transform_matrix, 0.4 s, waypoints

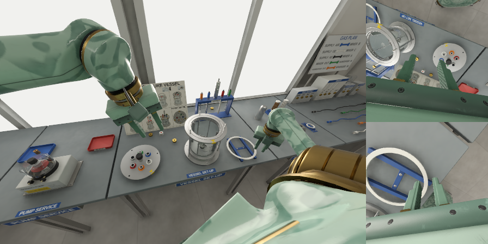R 224 -596 884, -1 0 -100, -91 -41 1, 24. L 386 -110 1158, 0 -24 -97, 26 94 -23, 45. Base. Head -34 42. Camera 125 -47 1411, 62 -41 -67, -55 -83 0
right matrix: 0.406 -0.914 -0.006 0.224 -0.914 -0.406 -0.004 -0.596 0.001 0.007 -1.000 0.884; gripper: 0.024
left matrix: -0.967 0.256 -0.001 0.386 0.249 0.938 -0.241 -0.110 -0.061 -0.233 -0.970 1.158; gripper: 0.045
base: 0.000 0.000 0.000
head: -0.588 0.727

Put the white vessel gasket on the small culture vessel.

right matrix: 0.406 -0.914 -0.004 0.226 -0.914 -0.406 -0.006 -0.595 0.004 0.006 -1.000 0.845
left matrix: -0.967 0.256 -0.001 0.387 0.249 0.938 -0.241 -0.110 -0.061 -0.234 -0.970 1.158
